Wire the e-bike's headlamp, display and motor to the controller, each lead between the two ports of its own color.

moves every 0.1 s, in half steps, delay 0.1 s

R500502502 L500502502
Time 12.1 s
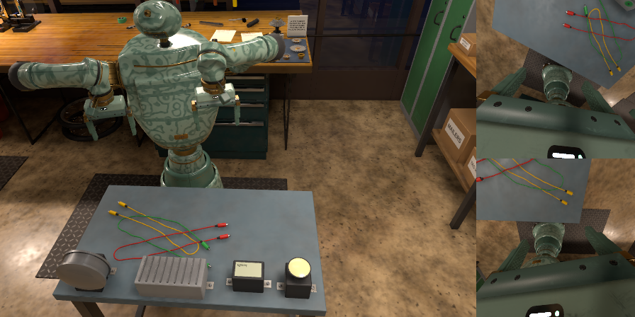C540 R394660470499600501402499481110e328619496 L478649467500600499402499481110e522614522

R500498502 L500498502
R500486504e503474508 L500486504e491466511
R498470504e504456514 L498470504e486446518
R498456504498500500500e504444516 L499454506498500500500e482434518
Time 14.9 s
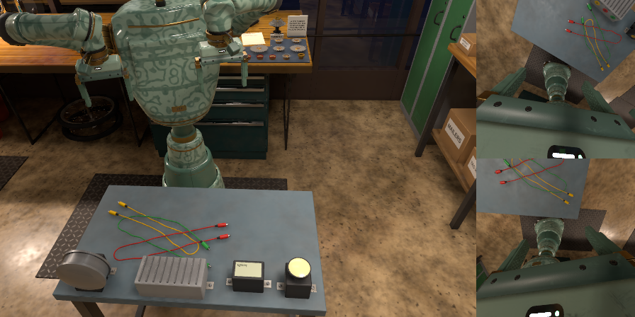C540 R403628467499600501403500477110e336583498 L486616467500600499403499477110e520578529

B517514532
B518516536
L502504500 B520518539
B522520543
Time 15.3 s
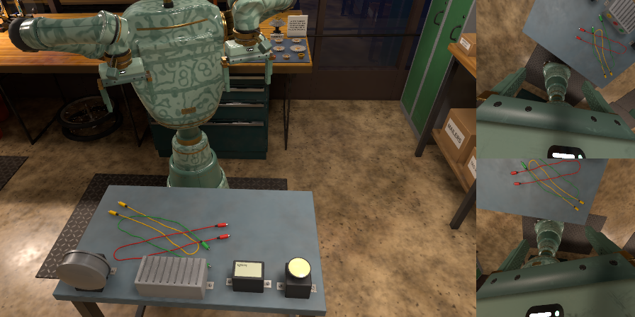C540 R421628460499600501405500468110e351583486 L504616468500600499405499468110e531578533

B524521546
B524522548
B525523550
B526524551
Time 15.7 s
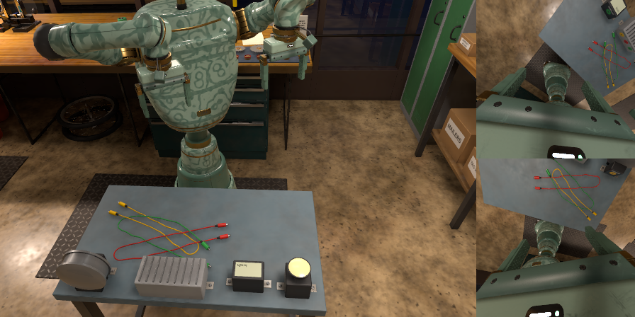C540 R449628453499600501410499456110e375583470 L530617472500600499410499456110e547578540

B527524552
B527524554
B527524553
B527524553
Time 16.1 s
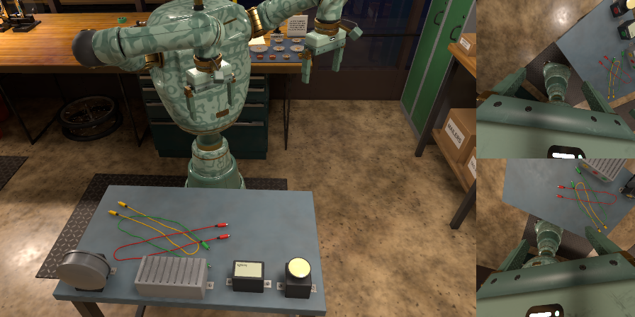C540 R481628450499600501418499442110e405583455 L559617481500600499418499443110e565578551

B526524551
B525523550
B524522548
B523521545
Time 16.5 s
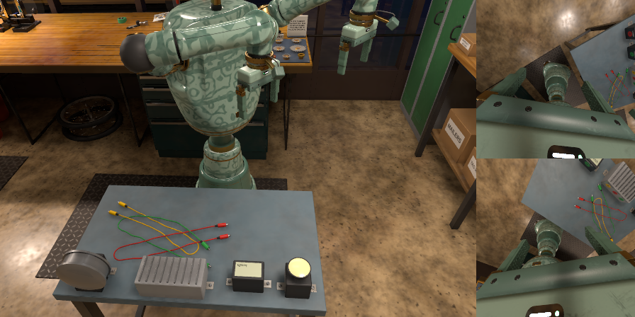C540 R509628452499600500426499432110e437583446 L582616492500600499426499432110e581578564

B522520543
B520518539
B518516536
B516514532
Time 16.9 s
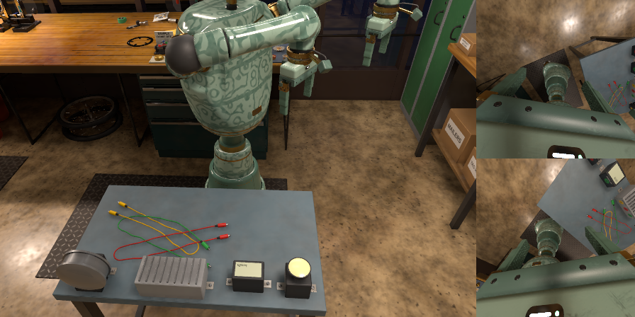C540 R538628457499600500436499423110e465583442 L604617508500600499436499423110e592578577

B514512527
B512510522
B509508518
B506506513
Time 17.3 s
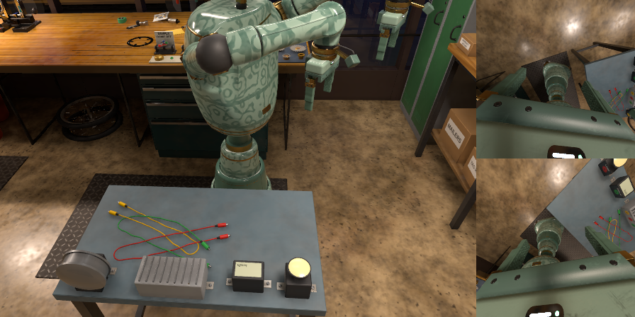C540 R553628462499600500442499418110e483583441 L615616517500600499442499418110e599578586

B504503507
hold
hold
hold
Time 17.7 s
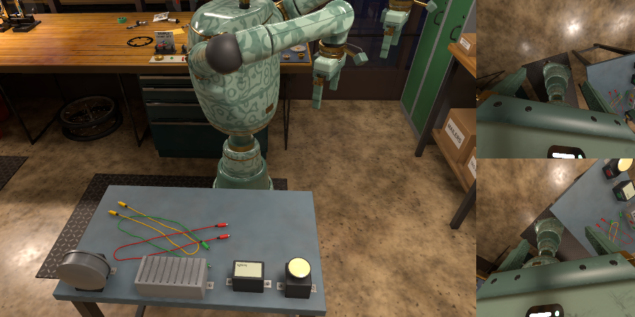C540 R557627463499600500444499417110e488583441 L618616520500600499444499417110e601578589

hold
hold
hold
R500504504502500500500
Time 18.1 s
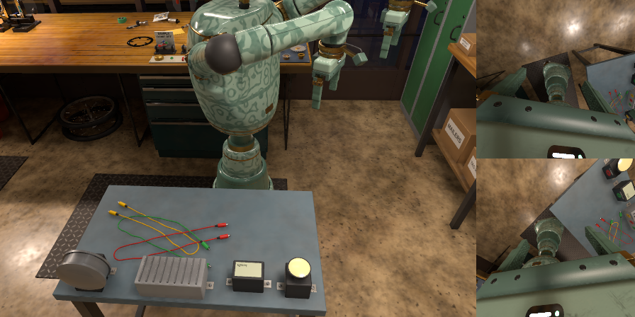C540 R557627463499600500444499417110e488583441 L618616519500600499444499417110e601578589

R503508510506500497500
R507512521510500497500
R510516531516502496500
R515520541522502495500
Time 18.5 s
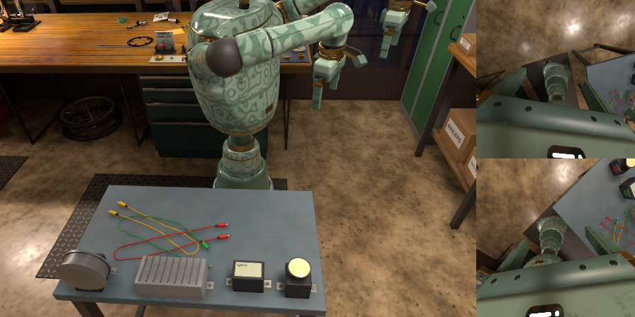C540 R558629466500600505444504417110e488585440 L618616519500600499444499417110e601578589

R518522548527504493500e507522493
R519522560533506492500e507526491
R520518570539508491500e511534491
R521512578547510492500e507544487
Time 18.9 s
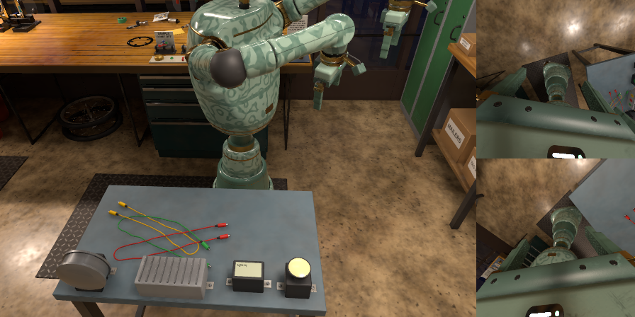C540 R562633477505597525442524422110e490591438 L618616519500600499444499417110e601578589

R522504584554514494500
R522492586560520497500
R520480586568524500500
R521466580575528505500
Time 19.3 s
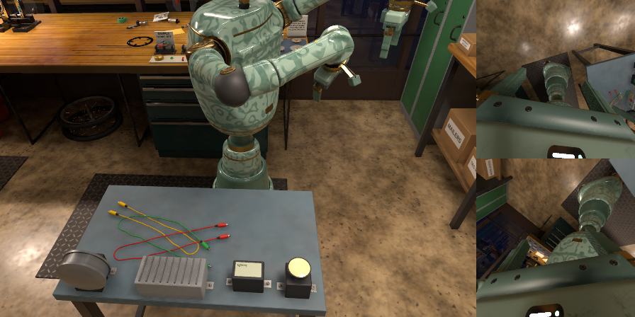C540 R566633492512583554436548440110e492602436 L618616519500600499444499417110e601578589

R522450568582532511500
R524434552586536516500
R528422529593538523500
R530416501598540531500e476584499
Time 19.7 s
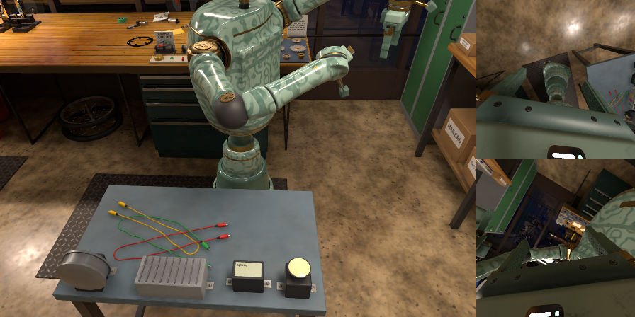C540 R571621507526537589422562497110e491618434 L618616519500600499444499417110e601578589

R532416466603542538500e468588504
R535424434608540544500e459588507
R537440401612538549500e455582511
R535462371617538555500e449580516
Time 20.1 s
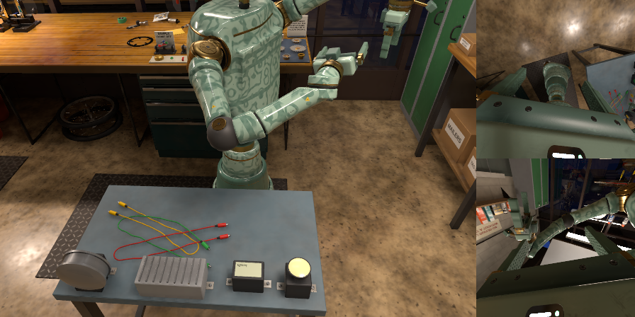C540 R579605499551482584417518553110e485636434 L618616519500600499444499417110e601578589

R531492347619536557500
R520526329621532556500
R510560322621530556500
R494594324621530556500
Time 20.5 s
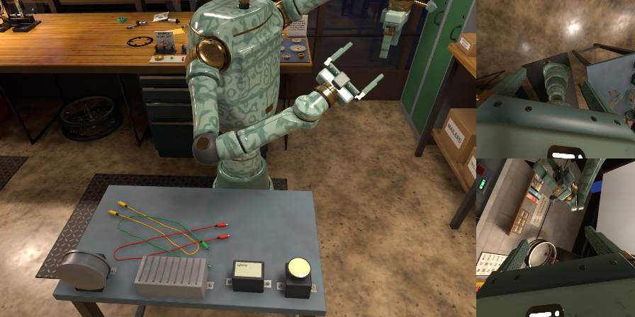C540 R584604471578457546437447557110e473652438 L618616519500600499444499417110e601578589

R477624334621530554500
R458648346621532552500
R438662366616534549500
R418670385612536547500
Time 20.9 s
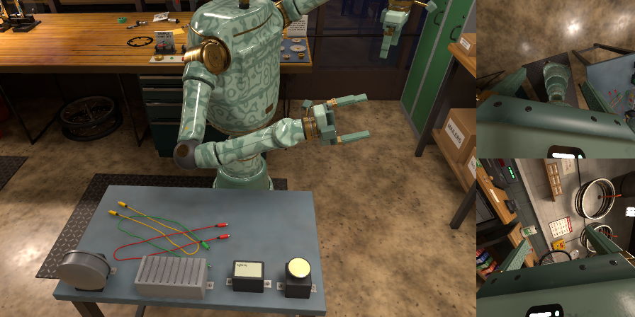C540 R578632434598481489480403487110e457662445 L618616519500600499444499417110e601578589

R400670403606540542500e427512535
R384666419599544541500e430512538
R368658439593546538500e434506540
R356644456585548536500e434498538
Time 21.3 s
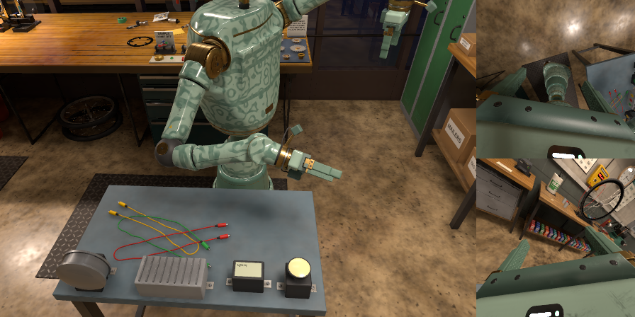C540 R560662417591523466493427432110e441665453 L618616519500600499444499417110e601578589

R348630471579550535500e436490536
R345612484570550534500e439484531
R347592498562548533500e443478529
R348576508554546534500e445474527
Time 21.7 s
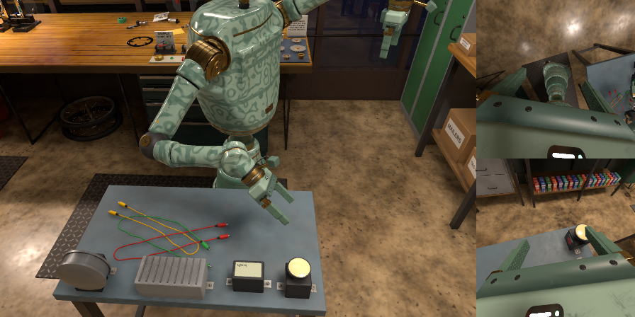C540 R525690410565567464474475407110e427665462 L618616519500600499444499417110e601578589

R355560517548542531500e448468524
R366546522542540529500e452464520
R376532522535536528500e457462515
R386520523531532527500e463464512
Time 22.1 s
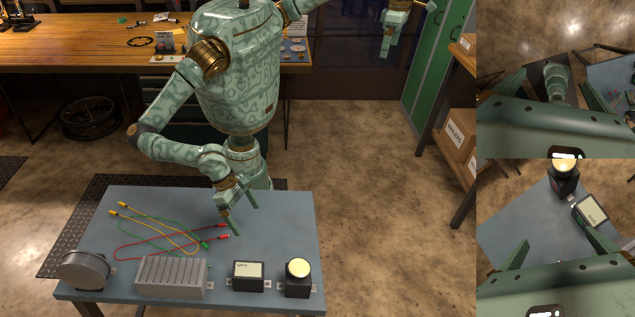C540 R495701414539589474450497413110e416661469 L618616519500600499444499417110e601578589

R398512522527528525500e467464510
R412506520521526522500e473464507
R424502519516522520500e476466505
R435500516514518517500e480470504
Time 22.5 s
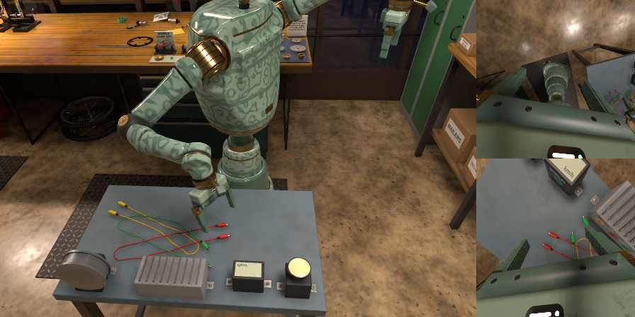C540 R475702419520597485434502425110e409655472 L618616519500600499444499417110e601578589

R449498512510512515500e484474502
R463498510507510511500e488478499
R477500507505506507500
R488500501
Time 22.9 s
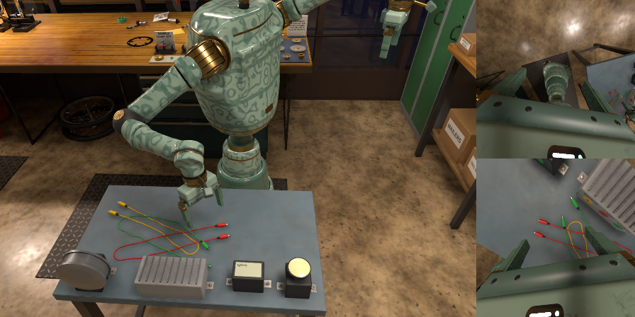C540 R465701421510599490428500431110e406652474 L618616519500600499444499417110e601578589

R496502500
hold
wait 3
R500506500
hold
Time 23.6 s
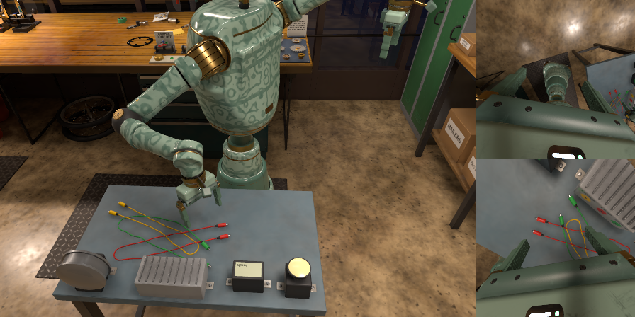C540 R464701421509599491428500431110e406651474 L618616519500600499444499417110e601578589

hold
hold
R497526494500502500460
R495550489500502500460
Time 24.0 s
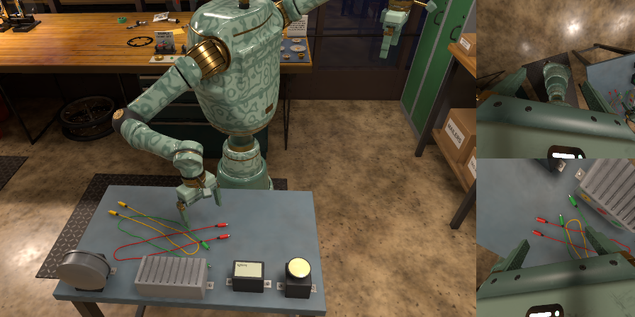C540 R464702421509599490428500431110e406651474 L618616519500600499444499417110e601578589

R494560485500500500460
R494560487500500500460
R492560487500502500464e513526507
R493558489
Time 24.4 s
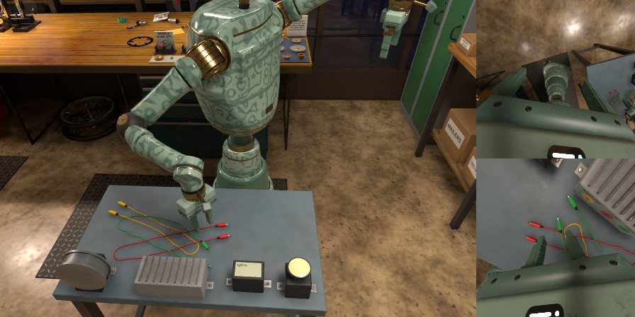C540 R463714419509599491427500431032e408655475 L618616519500600499444499417110e601578589

R495552491
R497544492
R497528494
R500512498
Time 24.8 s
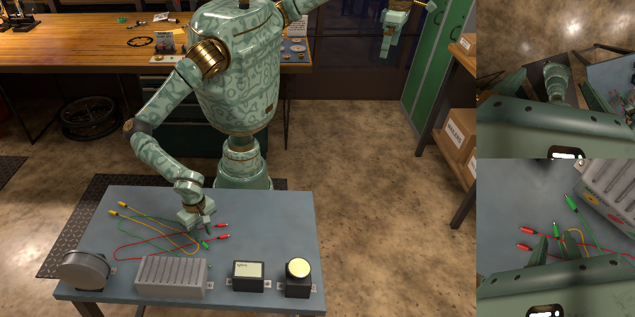C540 R462724417509599491427500432032e411661476 L618616519500600499444499417110e601578589

hold
hold
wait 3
R500514498500498500488
R502526498
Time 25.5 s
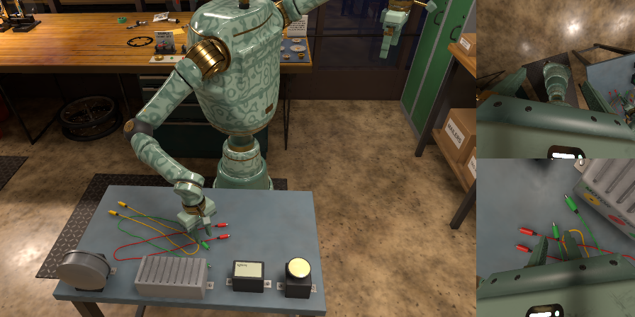C540 R463724417509599491427500432032e412662476 L618616519500600499444499417110e601578589

R502532498500498500500
R502530496498498500500
R500532498
R500534498
